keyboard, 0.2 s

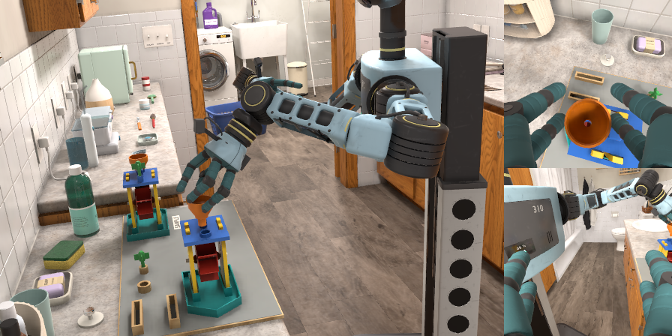R 46 336 1548, 40 7 -91, -92 7 -39, 112, tips 19 -66 131, 19 66 131, -19 66 131, -19 -66 131. L -141 398 1009, -65 71 -29, -42 -1 91, 44, tips 19 30 131, 19 -30 131, -19 -31 131, -19 31 131. Camera 644, -2 33 94, 100 8 0

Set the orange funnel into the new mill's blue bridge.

R> a1 L> f2
